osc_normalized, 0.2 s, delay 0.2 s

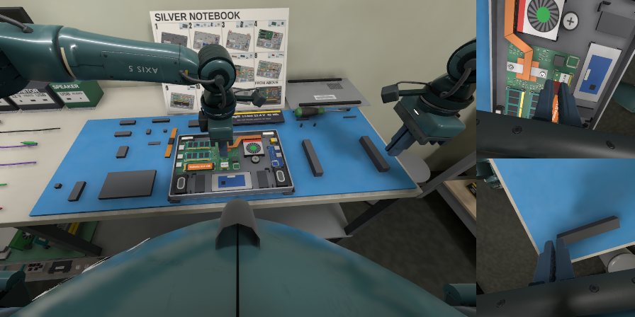R 402 -365 101, 0 0 -100, 100 -5 0, 4. L 428 37 70, 0 0 -100, -100 -8 0, 9. Base. Head 0 52. Camera 105 0 440, 62 0 -78, 0 -100 0

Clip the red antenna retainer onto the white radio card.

[0.000, 0.000, 0.000, 0.000, 0.000, 0.000, 0.88, -0.001, 0.000, -0.023, 0.000, 0.000, 0.000, 1.00, 0.000, 0.000, 0.000, 0.000, 0.000]
